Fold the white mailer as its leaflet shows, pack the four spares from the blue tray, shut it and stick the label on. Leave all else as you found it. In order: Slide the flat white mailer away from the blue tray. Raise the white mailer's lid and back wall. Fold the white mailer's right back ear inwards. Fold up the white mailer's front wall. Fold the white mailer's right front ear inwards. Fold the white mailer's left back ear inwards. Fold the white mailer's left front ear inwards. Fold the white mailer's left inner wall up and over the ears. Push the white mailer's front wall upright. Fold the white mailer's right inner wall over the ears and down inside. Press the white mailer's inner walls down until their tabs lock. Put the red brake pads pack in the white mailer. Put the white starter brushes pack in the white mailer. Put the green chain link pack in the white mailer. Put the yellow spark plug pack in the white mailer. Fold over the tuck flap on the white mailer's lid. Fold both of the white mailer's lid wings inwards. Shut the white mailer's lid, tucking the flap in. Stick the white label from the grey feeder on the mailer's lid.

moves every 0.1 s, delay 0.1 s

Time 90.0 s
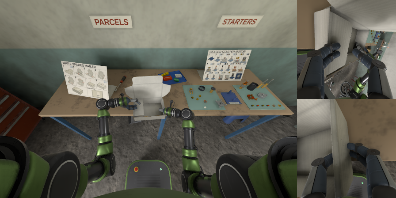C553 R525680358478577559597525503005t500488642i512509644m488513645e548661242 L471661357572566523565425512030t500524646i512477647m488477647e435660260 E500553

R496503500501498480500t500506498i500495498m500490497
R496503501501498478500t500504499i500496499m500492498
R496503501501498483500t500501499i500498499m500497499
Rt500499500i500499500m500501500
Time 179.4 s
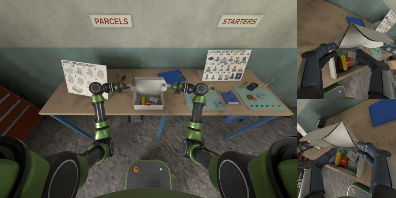C553 R527635383447555565584548527048t500467646i512533647m488533647e555655277 L460635384554556563583452471048t500533646i512468646m488467647e430654279 E500553

R504491499
hold
hold
hold
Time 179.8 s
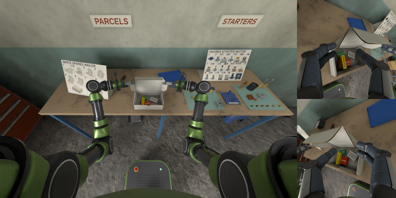C553 R529631382448557564584548525049t500466646i512532646m488533647e556654279 L459632383553557562583452472049t500533646i512468646m488467646e429653281 E500553

hold
R503499499497501502500t500494500i500506500m500506500 L497499499497499498500t500506500i500494501m500494501
R506500500493502504500 L494499500493497495500
R510500501488504508500 L490499501488496492500t500505500i500495500
R513500503484505511500 L487500503484495490500m500498500
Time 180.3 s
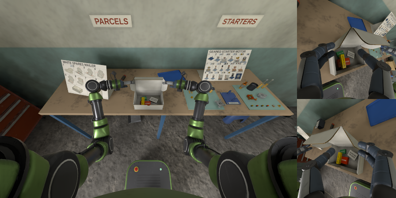C553 R530632383448558562583551522058t500462646i512537646m488537647e557653280 L457632383554558561582448476058t500538646i512463647m488463647e429653281 E500553

R514499506482506513500 L487500506482495488500
R513499510481506513500 L488499510481494487500
R509498512481506513500 L491498512481494487500
R505498514481506513500 L494498514481494487500
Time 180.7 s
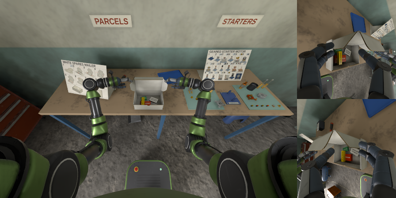C553 R534632385443562554575565505060t500461646i512538646m488538647e559652283 L454632386559562552575435493061t500539646i512462646m488461647e427651284 E500553

R502497515481506514500 L498497515481494487500
R500497515481506514500 L501497516481494487500
R497497515481506514500 L504497515481494487500
R494498514481506513500 L506498514481494487500
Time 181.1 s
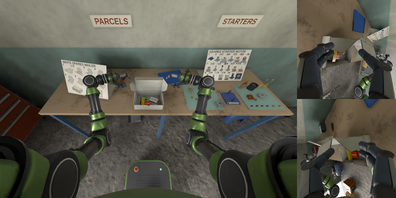C553 R535631390436563544564575485060t500461646i512538646m488538647e561649288 L453631391565563542565425513061t500539646i512462646m488461647e425648289 E500553

R491499512482506513500 L509499512481494487500
R488500510482506513500 L511500510482494487500
R486500507486505510500 L514500507485495490500
R485500505490503507500 L515501504490496493500
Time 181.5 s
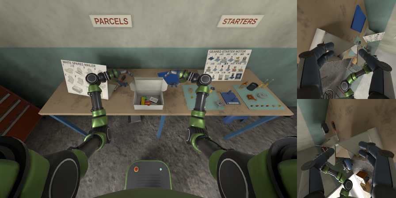C553 R532631394429561535551579465060t500461646i512538646m488538647e561647291 L456631395572561533552421534061t500539646i512462646m488461647e425646293 E500553

R485501503495502504500 L516501502494498496500
R484502501 L516502501
R481504499 L518504498
R480506496500500500500 L519506496
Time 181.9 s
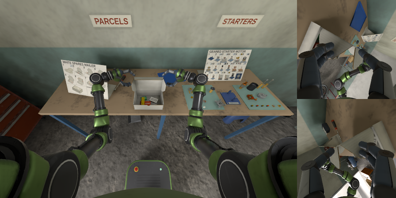C553 R526632395427560532546578458061t500461646i512538646m488539646e559647292 L461632396574560530547422540061t500539646i512462646m488461647e427646294 E500553

R482506495501500499500m500499500 L518507494501500501500m500501499
R486506494502499497500 L515506494503501503500
R491505492505498496500 L509504492505501504500
R495504489507498496500 L506504489507502504500
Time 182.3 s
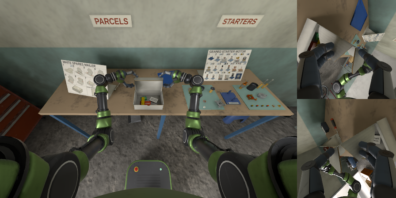C553 R521634394428561533548578460060t500461646i512538646m488539646e556648290 L466634394573561531549422539060t500539646i512462646m488462646e430647292 E500553

R497504484511498498500 L503505485511502502500
R498506480514497499500 L502506480514503501500m500500501
R499509476517497500500 L500508476517503500500
R499511474519496501500 L500510474519504499500m500501501
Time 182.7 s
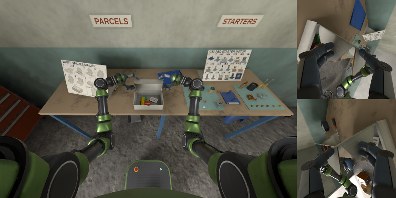C553 R520636389429559538551581471061t500460645i512538646m488539646e555651285 L467636390572559536552419528062t500540646i512462646m488461646e431650287 E500553

R500513474519495501500 L500513474520505499500
R500514475520495500500 L500515475520505499500
R500516476520494500500 L500516476520506500500
R499518476520494500500 L500518476520506500500
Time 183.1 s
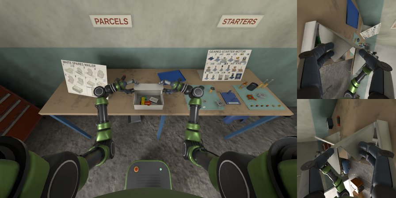C553 R520640381427549547552585492062t500460646i512538646m488539647e554655275 L467640382574549545552415507062t500540646i512462646m488461647e431655277 E500553

R499519478519493500500m500498500 L500519477519506500500m500502500
R499521479519493499500t500501500 L500521479519507501500t500499500
R500522481519493498500 L500522481519507502500m500502499
R500522482518493498500 L500522483518508502500t500498500
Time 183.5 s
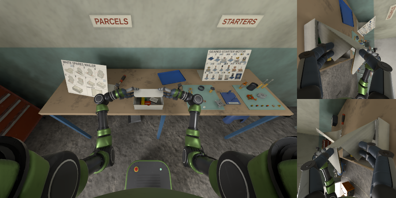C553 R520646375423539551553584515062t500460646i512538646m488539647e553658267 L467646375577540549553416484062t500540646i512462646m488461647e432658269 E500553

R500522484517493497500t500502500 L500522484517507502500m500502499
R499521487515493497500 L500521487515507503500m500502500
R499518490512494497500m500497500 L501518490513506503500
R500514493509496498500 L501514493509504502500
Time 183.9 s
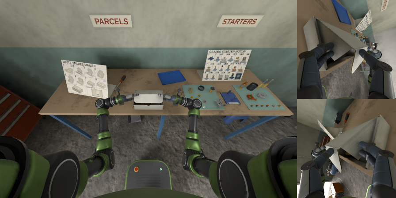C553 R520653370421532552553577534061t500460646i512538646m488539647e553659264 L467653371581532550553423465061t500540646i512462646m488461646e432659265 E500553

R500508496506497498500 L500508495506503501500
R500504498503499499500 L500504497
Lm500503500
hold
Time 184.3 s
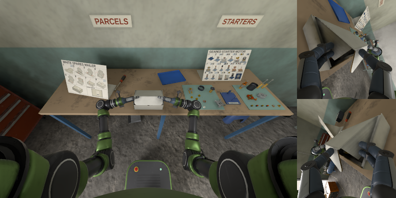C553 R520656369420530551553574541061t500460646i512538646m488538647e553659264 L467656369582529549552426458061t500540646i512462646m488461646e432659265 E500553

hold
Rt500502500 L499494498499499501500
L496487498498499503500
L494480502495497508500
R499500499 L494477509492495513500t500501500
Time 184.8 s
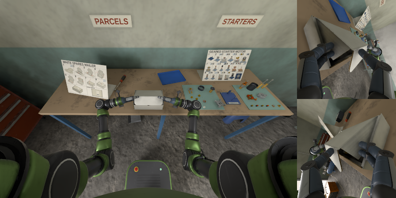C553 R520656369420530552554574541061t500460646i512538646m488538647e553659264 L466654369581532550554427459060t500539646i512462646m488462647e432659265 E500553

L496480517489493517500t500501500
R500500499501499500500 L498488522488491518500m500499500
R502502496504498500500 L500500521487491518500m500498500
R504504493508496500500 L502510516488491518500
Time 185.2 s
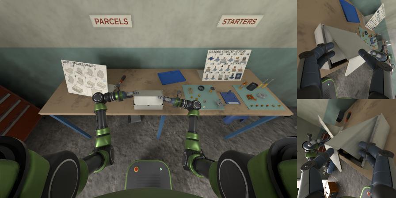C553 R520656369419529551553574541061t500460646i512538646m488538647e553659264 L465649375569552550570434472060t500539646i512462646m488463646e432657270 E500553

R506506491511495500500m500499500 L503514509490493516500
R507507490513494499500 L502513503493494512500
R505506493511496496500 L501509500495496507500
R501506496507499493500
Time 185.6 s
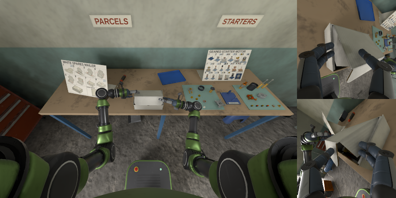C553 R522658366417524550551568553060t500460646i512538646m488537647e554659264 L465654378555568549582444485061t500539646i512462646m488462646e433656273 E500553

R498504498505503490500t500502500m500501500 L500501499
R495503499503506488500 L500500499500500501500
R494503499503508486500
R493503499503509485500
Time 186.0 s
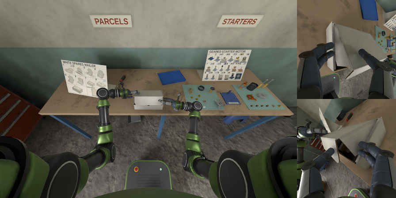C553 R521659366421530554560559555059t500461646i512538646m488536646e553659262 L465655378553570548583446487061t500539646i512462646m488462646e433656274 E500553

R493503500503510486500m500503500 L500500499
R493503500503510487500m500504500
R494503500503509487500 L500501498
R494503500503509487500m500505500 L500502497499500500500
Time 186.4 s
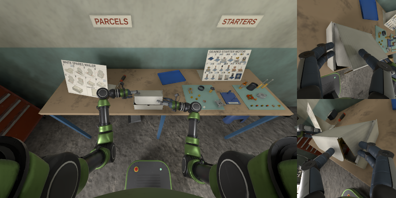C553 R520660366433539563573546550058t500461645i512538646m488535646e551660257 L465655378553570548583446487061t500539646i512462646m488462646e433656274 E500553

R494504500503510486500m500506501 L500503496498500500500
R494505501504512485500m500507501 L499503496497499501500
R494505501505511485500 L499503496
R495505501505509487500m500508501 L500503496497499501500
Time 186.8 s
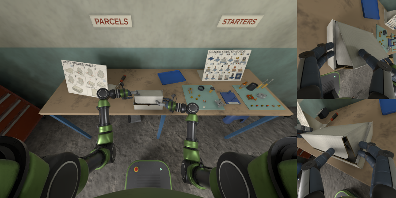C553 R518661366447545571585532543058t500461645i512538646m488535646e549661252 L465656377553571547583446488061t500540646i512462646m488462646e433657273 E500553

R497505500506505489500m500509501 L500505495496499501500
R498505499506502491500t500500499 L500507494495499501500
R500505499506498493500m500510501 L500509493494499502500
R500505498506496494500t500499500 L500510492494499502500t500499500
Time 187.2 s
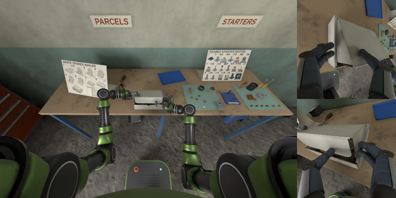C553 R517662366456546577590518540058t500461645i512538646m488535646e548661248 L465657376551573544584446492062t500541646i512462646m488462646e434657273 E500553

R501504498506495495500m500511501 L501510492493499503500t500498500
R502504498506494496500m500512501 L501510492493499503500
R502504499 L501508494
hold
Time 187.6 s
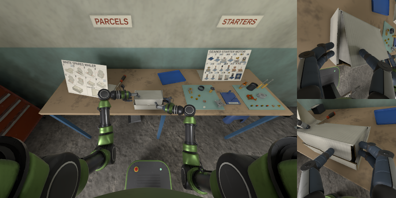C553 R517663366454543578588509547060t500460645i512538646m488537647e548661247 L465660373549578540585448497062t500541646i512462646m488462646e434657272 E500553

R501503499500499500500m500511500 Lt500497500
R501502500
R501502500m500511500
Rm500511500
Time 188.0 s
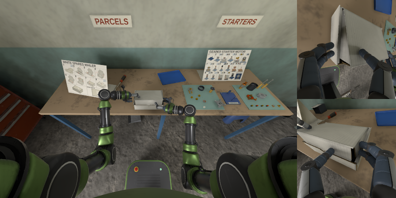C553 R517663365453542577587508549060t500461645i512538646m488538646e549661248 L465661373548579539586448498062t500541646i512462646m488462646e434657272 E500553

R502500498t500497500i500504500m500515500 L500502497499500501500t500496499
R504497495 L500506495497499501500
R505493492m500510500 L500510493496498501500
R505489490500500500500i500501500m500495500 L500513492t500497500
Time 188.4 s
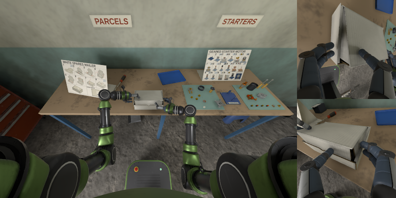C553 R518663364453543577587508548070t500458645i512541646m488551647e548661247 L465662372548580537586449500061t500540645i512462646m488462646e434657271 E500553

R508487489503498497500t500509500i500491500m500491500 L500514493499499501500
R514485490508495493500t500512500i500488500m500488500 L500515494
R520485493513492489500t500512500i500488500m500488500 L500514496
R523484496516490486500t500512500i500488500m500488500 L500514497
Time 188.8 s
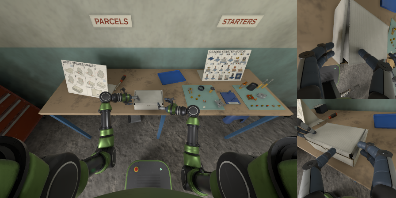C553 R521659361453541578586502551053t500467645i512533647m488541647e548661246 L465667370547580537586449502060t500539645i512462646m488462646e434658268 E500553

R523484501517489485500t500510500i500488500m500488500 L500512498
R522484505518489485500t500505500i500495500m500488500 L500511498
R520485509518488485500t500503500i500495500m500488500 L500509498t500499500
R518486514517489485500t500506499i500496499m500497499
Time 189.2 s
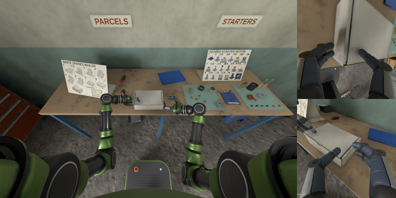C553 R529653362449533579576475560029t500477645i512522647m488525647e550661251 L465671370547580537586449502060t500539645i512462646m488462646e435658266 E500553

R515488518517489485500t500502500i500498500m500497500 L500504499t500499501
R512489522517489485500t500503499i500498499m500496499
R510490524517489484500t500507497i500494498m500492498 L500500499
R508491525517489484500t500500501i500500501m500499500 L501496499t500499500
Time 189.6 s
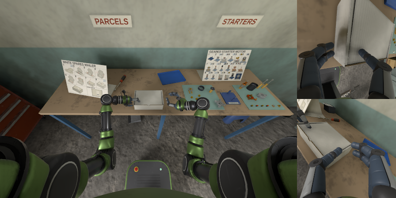C553 R533649368444528578564454562022t500481645i512519646m488521646e552660258 L465672370547580537586449502061t500540646i512462646m488462646e435659266 E500553

R507492526517489485500t500496502i500502501m500501501 L501487499
R506492526518489485500t500495502m500502501 L501476497
R505493525518489485500 L500466496
R504494525518489485500 L500462495t500501500
